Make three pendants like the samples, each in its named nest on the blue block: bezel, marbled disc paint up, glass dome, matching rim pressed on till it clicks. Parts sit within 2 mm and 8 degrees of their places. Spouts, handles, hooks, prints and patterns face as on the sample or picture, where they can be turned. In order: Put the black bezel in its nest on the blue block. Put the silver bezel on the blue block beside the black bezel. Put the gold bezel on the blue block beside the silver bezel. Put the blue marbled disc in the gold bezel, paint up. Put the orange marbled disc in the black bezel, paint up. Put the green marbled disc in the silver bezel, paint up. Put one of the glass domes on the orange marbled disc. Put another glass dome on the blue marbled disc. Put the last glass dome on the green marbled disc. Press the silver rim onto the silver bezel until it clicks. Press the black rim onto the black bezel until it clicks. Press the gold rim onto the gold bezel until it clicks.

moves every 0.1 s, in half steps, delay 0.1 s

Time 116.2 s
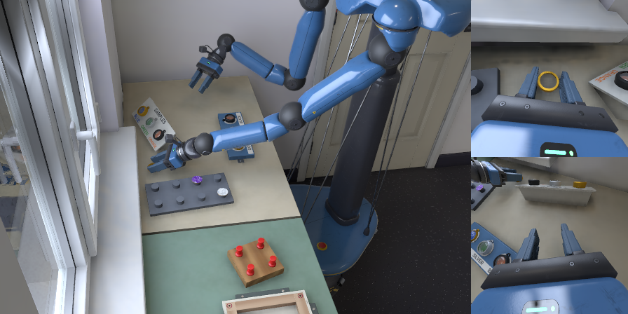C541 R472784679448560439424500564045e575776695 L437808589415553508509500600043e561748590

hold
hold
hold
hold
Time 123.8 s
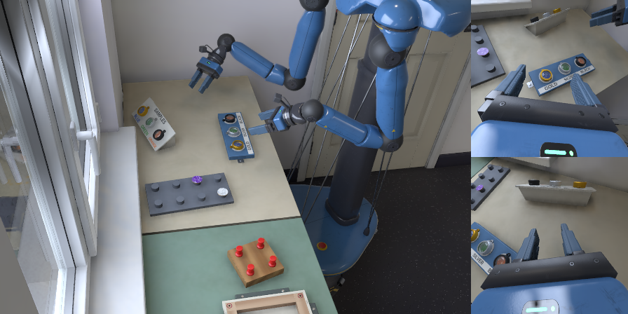C541 R472784679448560439424500564045e575776695 L531774611422553533540500592090e651773596

hold
hold
hold
hold
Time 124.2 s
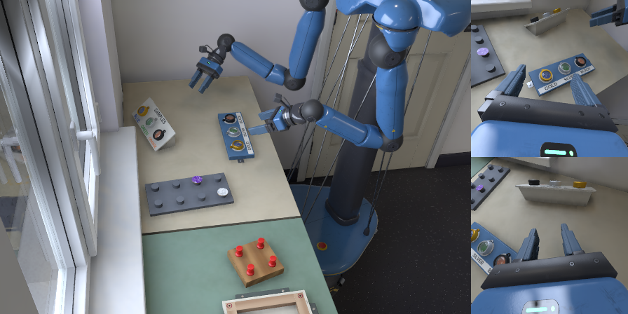C541 R472784679448560439424500564045e575776695 L531774611422553533540500592090e651773596

done
